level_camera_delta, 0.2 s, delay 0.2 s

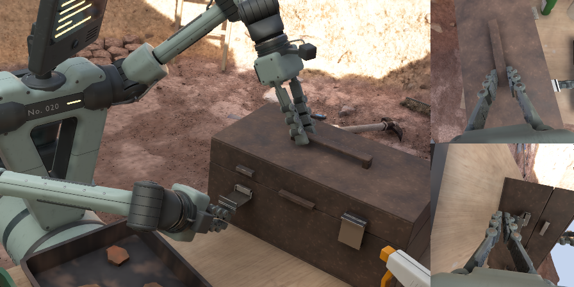R 50 641 830, 49 57 65, 34 -82 46, 5. L 202 503 934, 42 85 -32, -60 0 -80, 21. Camera 705, 3 50 87, 100 -6 0

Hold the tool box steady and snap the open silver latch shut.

R503502498500500500503 L501515499502500503479
